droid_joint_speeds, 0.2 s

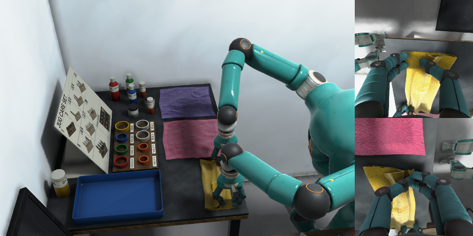R joints 148 56 -115 108 -67 63 74, 487 -90 17, 0 1 -100, -100 6 0, 0, tips 0 -8 142, 12 3 143, -12 -2 144. L joints 128 59 -89 100 -78 81 63, 524 108 21, -2 0 -100, 100 -8 -2, 21, tips 0 20 144, 12 -18 146, -12 -19 147. Torso joints 305. Base. Camera 828 978 1110, -12 -78 -61, -99 17 -3

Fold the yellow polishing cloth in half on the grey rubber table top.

[0.00, 0.00, 0.00, 0.00, 0.00, 0.00, 0.00, 1.00, 0.000, 0.000, 0.000, 0.000, 0.000, 0.000, 0.000, 0.000, 0.000, -0.01, -0.03, 0.00, -0.10, 0.00, 0.01, -0.07, 0.79, 0.000, 0.000, 0.000, 0.000, 0.000, 0.000, 0.000, 0.007, 0.000, 0.000, 0.000, 0.000, 0.00]
